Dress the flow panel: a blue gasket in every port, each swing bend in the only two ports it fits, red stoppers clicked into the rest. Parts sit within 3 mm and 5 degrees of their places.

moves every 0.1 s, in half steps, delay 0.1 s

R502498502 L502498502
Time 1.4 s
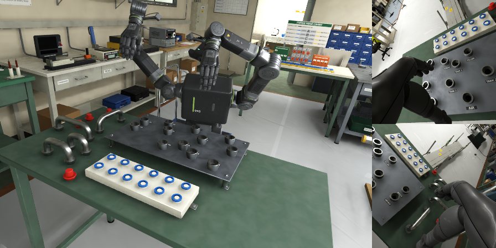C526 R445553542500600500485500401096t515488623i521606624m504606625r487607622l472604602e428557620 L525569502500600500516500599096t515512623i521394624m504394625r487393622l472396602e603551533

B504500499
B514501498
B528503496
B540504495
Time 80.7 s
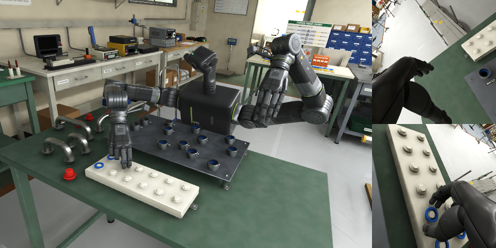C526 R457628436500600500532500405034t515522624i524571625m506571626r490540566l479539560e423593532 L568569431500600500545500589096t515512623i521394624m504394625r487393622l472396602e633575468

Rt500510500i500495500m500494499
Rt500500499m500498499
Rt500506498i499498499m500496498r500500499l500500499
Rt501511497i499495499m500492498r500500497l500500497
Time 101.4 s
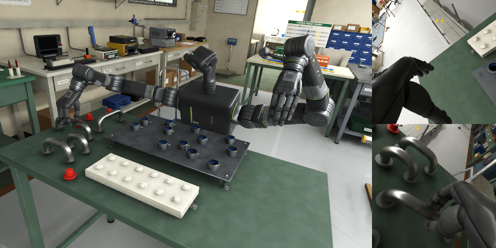C526 R385622496500600500458500409020t515527624i524562625m506562625r490540565l478540559e409603589 L577569427500600500545500589096t515512623i521394624m504394625r487393622l472396602e636578468

R502494502i499492497m500492496r500500497l501501497
R504476501500498500500t502517495i499492498m499491497r500500497
R512456498500492500500l501500498
R543436489498480500500r500500497l500500498
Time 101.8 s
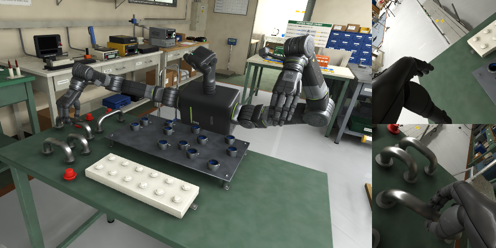C526 R385619496500600500460501408019t515527624i524561625m506561625r490540561l479540556e409602588 L576568427500600500545500589096t515512623i521394624m504394625r487393622l472396602e636578468

R574430482498470500500l500500498e502474475
R597436476500466500500i498491497r500501497l500500498e501472469
R605448473500464500500e503470469
R601462473500460500500r500501498l500501498 L502500502
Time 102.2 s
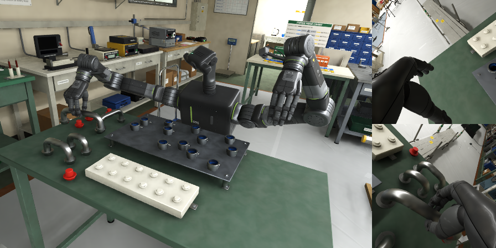C526 R402608491500600500481500402019t515527624i524561625m506560625r490541558l479540553e409598583 L577568427500600500545500589096t515512623i521394624m504394625r487393622l472396602e637578468

R597466476500456500500
R605466475500450500500
R617464471500448500500r500501499l500501499
R617462471500448500500
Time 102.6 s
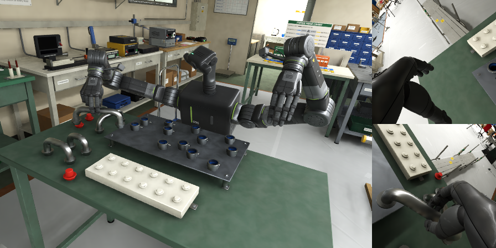C526 R423602485500600500514500401019t515527624i523561625m506560625r490541557l478541552e410594574 L576569427500600500545500589096t515512623i521394624m504394625r487393622l472396602e636578468

R607464472500450498500e511474443
R593470477500456498500t501517495r500501499e513474443
R589474477500462500500e515476445
R601474475500460500500e520474436
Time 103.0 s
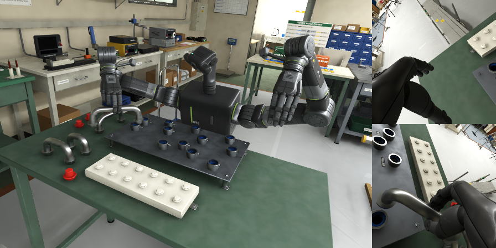C526 R442596479500600500544500410019t515527624i523561625m506560625r490543556l478542551e412589563 L577569427500600500545500589096t515512623i521394624m504394625r487393622l472396602e636578468

R617476471500456500500
R631478468500450498500
R633486468500450498500 L502500502
R620492468500458500500e541484418
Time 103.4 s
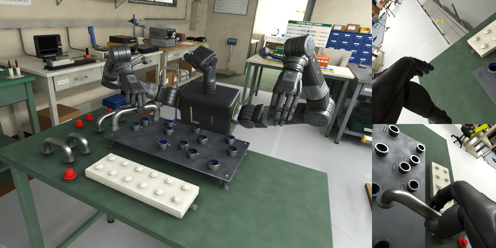C526 R467593473500600500570500429019t515527624i523561625m506560625r490543556l478542551e418585547 L577569427500600500545500589096t515512623i521394624m504394625r487393622l472396602e637578468

R607498472500464500500e541484430
R596500478500462500500
R592504479500454498500
R603506475500450498500
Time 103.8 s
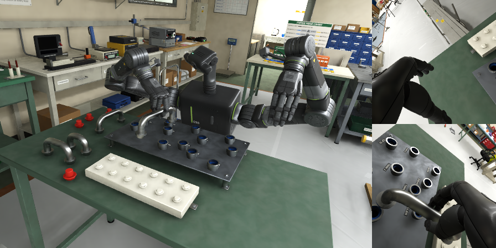C526 R487594467500600501587501451018t515527624i523561625m506560625r490543556l478542551e427582532 L577569427500600500545500589096t515512623i521394624m504394625r487393622l472396602e637578469

R616506469500448498500t500517496e576502410
R617506471500448500500e587496415
R605504475498450500500e589500425
R600504478498456500500e592502432
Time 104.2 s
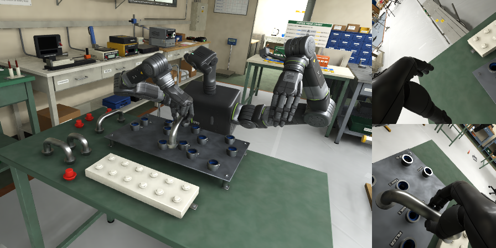C526 R509596461500600501599500484019t514527624i523560625m506561626r490543556l478542551e443582515 L577569426500600500545500589096t515512623i521394624m504394625r487393622l472396602e636578468

R602506477500464500500e596502442
R600514478500468500500e597502450
R588518479500470500500e591490463
R559518486498476498500e560484482
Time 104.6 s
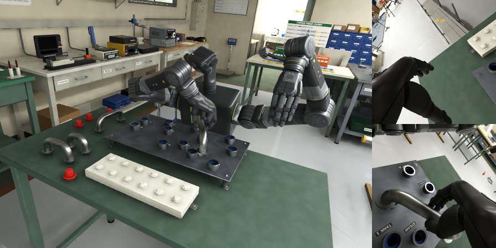C526 R529599456500600501600500508019t514527624i523560625m506561626r490543556l478542551e462582505 L577569426500600500545500589096t515512623i521394624m504394625r487393622l472396602e636578468

R530520495498486498500e529488493
R508512501e512496496
R500504502500498500500e506502497
Re506500501
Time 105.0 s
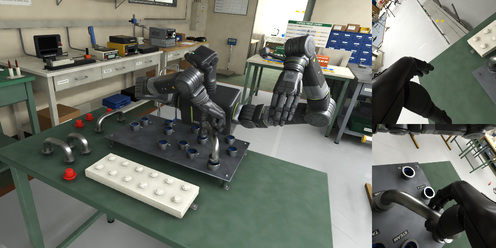C526 R533602455500600500599500515019t514527624i523560625m506561626r490543556l478542551e465580504 L577569427500600500545500589096t515512623i521394624m504394625r487393622l472396602e636578468

hold
hold
hold
hold
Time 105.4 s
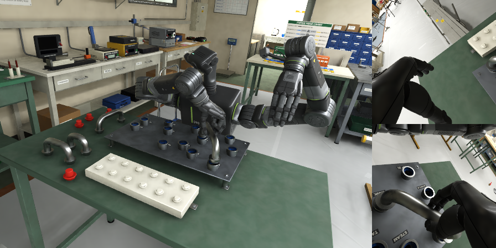C526 R533602454500600500599500515019t514527624i523560625m506561626r490543556l478542551e465580504 L577569427500600500545500589096t515512623i521394624m504394625r487393622l472396602e636578468

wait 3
R499496506
R497496507
hold
hold
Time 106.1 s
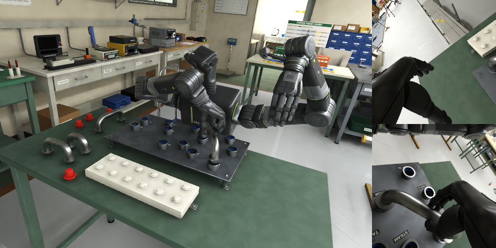C526 R533602455500600500599500515019t514527624i523560625m506561626r490543556l478542551e465580505 L577569427500600500545500589096t515512623i521394624m504394625r487393622l472396602e636578468

hold
R499498504498502500500
R499500506e497494505
R499504506e499490504
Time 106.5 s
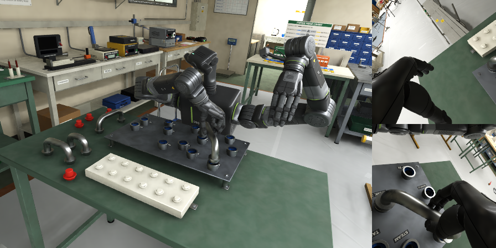C526 R533603455500600500599500514019t514527624i523560625m506561626r490543556l478542551e464580505 L577569427500600500545500589096t515512623i521394624m504394625r487393622l472396602e636578468

R499508504500502500500e497494505
R500512502e498502500
R501512504500500500500t502517495i499492498e498508498
R501508504e500508498
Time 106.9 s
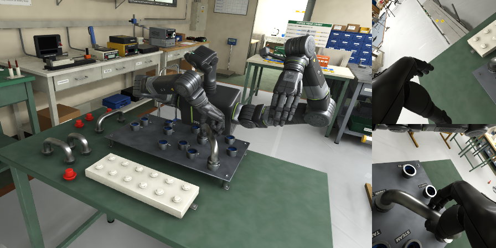C526 R533605455500600500599500514019t514527624i523560625m506561626r490543556l478542551e463579506 L577569427500600500545500589096t515512623i521394624m504394625r487393622l472396602e636578468

R498500502e504502497
hold
hold
hold
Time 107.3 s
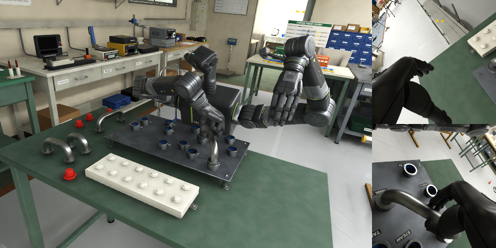C526 R533606455500600500599500514018t514527624i524560626m506561626r490543556l478542551e463579506 L577569427500600500545500589096t515512623i521394624m504394625r487393622l472396602e636578468

R499498504500498500500t501509498i499496499m500496499
R499498504500496500500t500499500i500501500m500499500
Rm500501500
Rt500498500i500502500m500502500
Ri500502500m500503500
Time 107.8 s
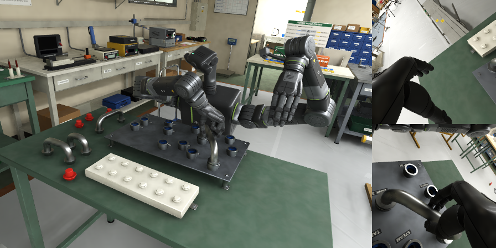C526 R533606455500600500599500516022t514525624i524562626m506562626r490543556l478542551e463580505 L577569427500600500545500589096t515512623i521394624m504394625r487393622l472396602e636578468

R498496502t500498500i500503500m500503500
R498482502t500493500i500510500m500510500r500500503l501498502
R497466507t501490500i500513500m500513500r500499504l500499503
R483452519t501493500m500510499r500498507l501498505
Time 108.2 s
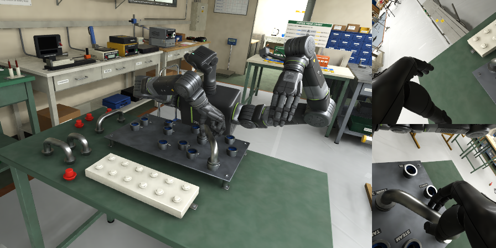C526 R533603455500600500599500516037t514519624i524571626m506571626r490542558l478541553e464579506 L577569427500600500545500589096t515512623i521394624m504394625r487393622l472396602e636578468

R465446532500502500500t501498500l500499503
R443460550500506500500r499501503e441480536
R431482562500508500500r500500502l500500502e419486548
R426502567500508500500r500500502l500500503
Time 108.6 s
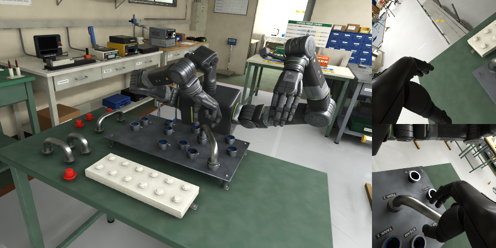C526 R523596463500600500599500512044t515517624i524576626m506576625r490542563l478540556e454575512 L577569427500600500545500589096t515512623i521394624m504394625r487393622l472396602e636578468

R429512562500506500500r500499503l500500502
R443510550500506500500l500500502
R461508535502504500500l501500501
R481504519
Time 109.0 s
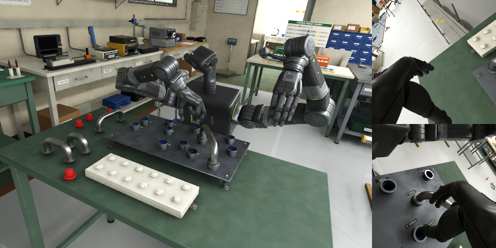C526 R512598473500600500600500508044t515517624i524576626m506576625r490541566l478540559e440577521 L577569427500600500545500589096t515512623i521394624m504394625r487393622l472396602e636578468

Rl501499501
R499498504
hold
hold
B500499495
